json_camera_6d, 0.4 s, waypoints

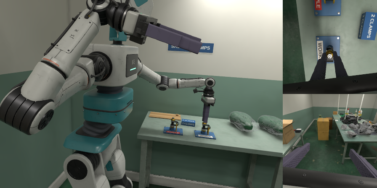R 130 -121 478, 92 38 -13, -26 31 -91, 128. L 423 176 1316, -5 97 23, 4 -22 97, 21. Base. Camera 1285, 5 -97 -22
{"right": {"position": [0.130, -0.121, 0.478], "rotation": [0.306, -0.871, -0.384, -0.258, 0.312, -0.914], "gripper": 0.128}, "left": {"position": [0.423, 0.176, 1.316], "rotation": [-0.998, -0.060, 0.023, 0.036, -0.224, 0.974], "gripper": 0.021}, "base": [0.000, 0.000, 0.000]}

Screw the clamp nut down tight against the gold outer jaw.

{"right": {"position": [0.130, -0.121, 0.478], "rotation": [0.306, -0.871, -0.384, -0.258, 0.312, -0.914], "gripper": 0.128}, "left": {"position": [0.423, 0.177, 1.317], "rotation": [-0.672, 0.131, -0.729, -0.738, -0.191, 0.647], "gripper": 0.021}, "base": [0.000, 0.000, 0.000]}
